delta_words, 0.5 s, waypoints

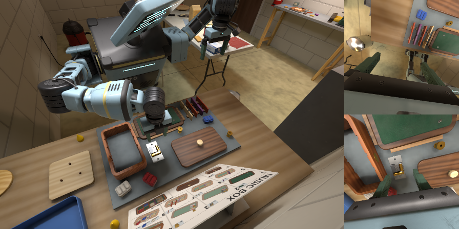R -45 562 360, 0 100 1, 91 0 42, 60. L 211 378 715, 0 100 0, -89 0 -45, 110. Base. Camera 681, 3 76 65, 100 -3 0

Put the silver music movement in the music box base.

R left 12 down 57 near 22 tipaway 0 L right 0
